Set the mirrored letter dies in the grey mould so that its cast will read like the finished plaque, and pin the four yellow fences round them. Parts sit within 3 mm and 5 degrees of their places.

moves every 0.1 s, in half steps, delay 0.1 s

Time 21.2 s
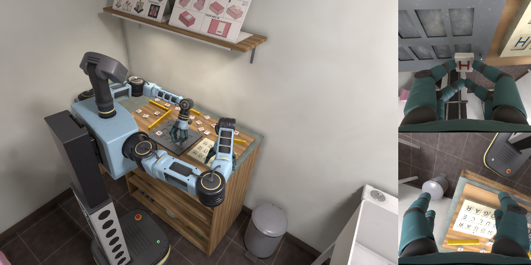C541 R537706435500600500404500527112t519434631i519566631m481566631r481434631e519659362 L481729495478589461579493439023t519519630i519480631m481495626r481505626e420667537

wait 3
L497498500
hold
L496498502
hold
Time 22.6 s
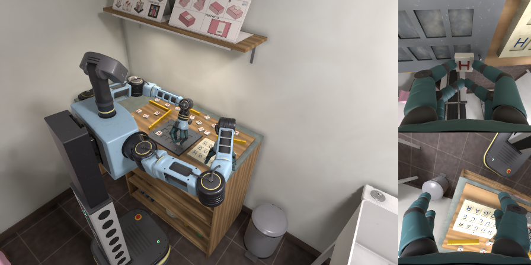C541 R537706435500600500404500527112t519434631i519566631m481566631r481434631e519659362 L481730495479590461579492439023t519519630i519480631m481495626r481505626e419668537

L494520501
L497516500501498498500
L497512500
L498506503
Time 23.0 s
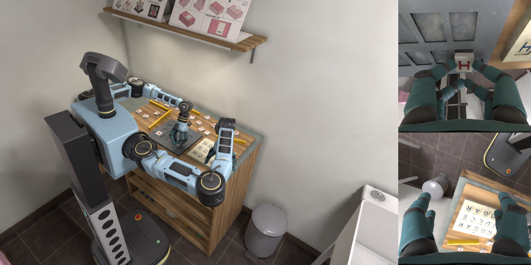C541 R537706435500600500404500527112t519434631i519566631m481566631r481434631e519659362 L480733495479590461579492440023t519519630i519480631m481495626r481505626e419669537

L495502506500500500500
hold
hold
hold
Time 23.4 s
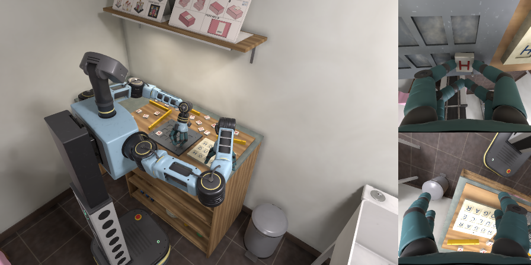C541 R537706435500600500404500527112t519434631i519566631m481566631r481434631e519659361 L480734496480590461579492440023t518519630i519480631m481495626r481505626e419670537

hold
L497500500506500502500t500479492i500534483m500519488r500481488
L498502499512500501500t500493498i500512496m500507497r500493497
L497502498514500501500t500501500i500499500m500499500r500501500
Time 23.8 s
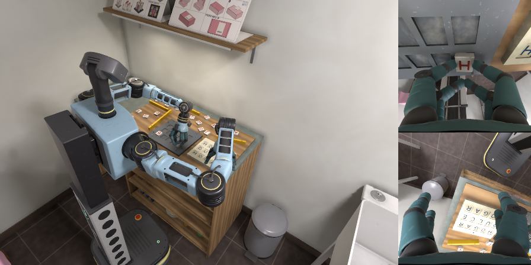C541 R537706435500600500404500527112t519434631i519566631m481566631r481434631e519659362 L481734496479590462579493440023t518519630i519480631m481495626r481505626e419670537

L496502495513500500500t500503500i500497500m500497500r500503500
L497500498508500499500t500504500i500495500m500495500r500505500
Lt500507500i500493500m500486502r500514502
Li500495500m500485504r500515504
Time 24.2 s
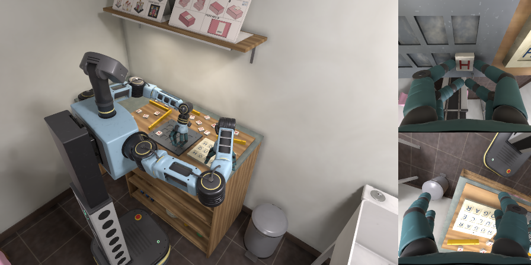C541 R537706435500600500404500527112t519434631i519566631m481566631r481434631e519659362 L481734496479593469579497439033t518524630i519475631m481489627r481511627e420668536

Lt500502501i500498500m500486504r500514504
Li500501500
Li500501500m500495501r500505501
L496486499t500499500m500497500r500503500
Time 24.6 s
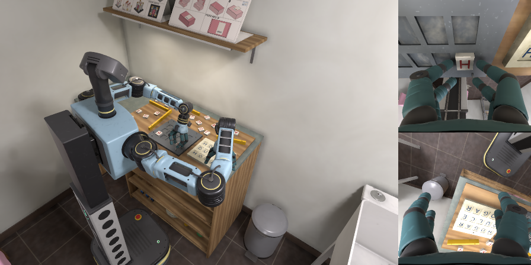C541 R537706435500600500404500527112t519434631i519566631m481566631r481434631e519659362 L481734496479593469579497439038t518527631i519473631m481476631r481523631e420668536

L496470499m500498500
L497448500
L497432500r500501500
L497432500
